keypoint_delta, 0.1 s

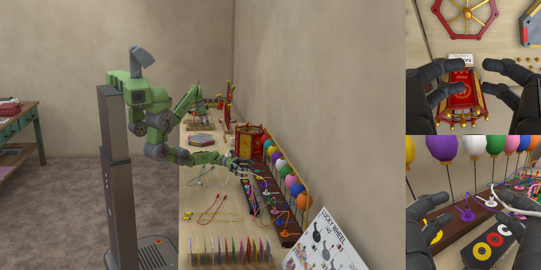R 265 908 1891, 80 5 -60, -60 2 -80, 66, tips 18 -40 142, 18 41 143, -18 42 143, -18 -42 143. L 14 786 2351, 25 96 16, -12 -13 98, 21, tips 19 18 131, 18 -18 131, -18 -19 131, -18 19 131. Base. Camera 1019, 0 34 94, 100 0 0

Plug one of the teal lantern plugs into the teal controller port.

R498500498511499515487500483t500489505i500510503m500509504r500491504 L500500500t500500500i500500500m500500500r500500500 B500500500
